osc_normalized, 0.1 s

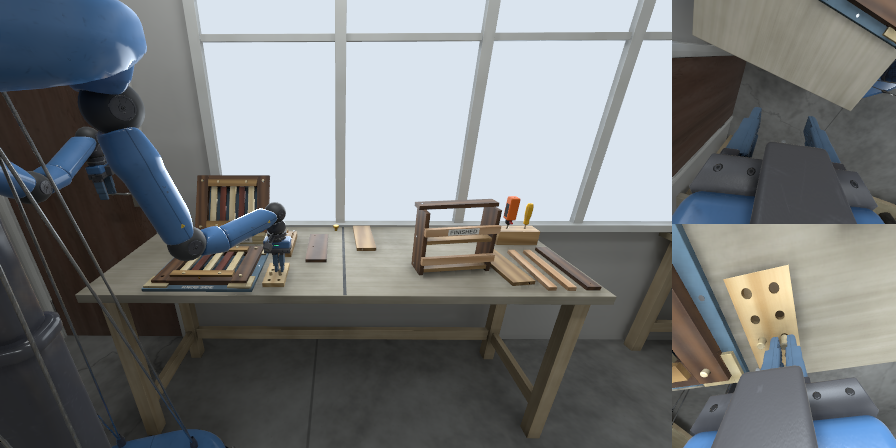R 337 -536 50, 0 0 -100, -23 -97 0, 10. L 671 113 291, 6 -1 -100, -100 -1 -6, 63. Base. Camera -696 -516 648, 90 -21 -38, -23 -97 0

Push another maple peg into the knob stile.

[0.010, 0.054, 0.080, 0.000, 0.000, 0.000, 0.99, 0.000, 0.000, 0.000, 0.000, 0.000, 0.000, -0.33, 0.000, 0.000, 0.000]
